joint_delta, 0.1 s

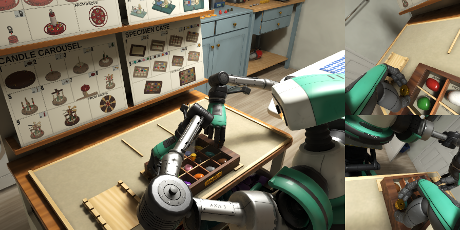R joints 118 34 -80 96 130 -85 -61, 463 -11 72, 1 1 -100, -61 79 0, 30, tips 15 24 124, 24 69 126, 6 69 125, -10 40 66, -22 39 60. L joints 144 58 -102 127 82 -112 118, 484 241 72, -1 -1 -100, -53 -85 1, 29, tips 15 -25 124, 23 -69 125, 6 -69 125, -10 -40 66, -22 -39 59. Torso joints 82. Base. Camera -51 763 709, 60 -62 -50, -72 -70 1

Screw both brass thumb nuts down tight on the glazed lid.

R501502499503499504509499t500502500i500498500m500499500r500500500l500500500 L500501500501499502492499t500500500i500500500m500501500r500500500l500500500
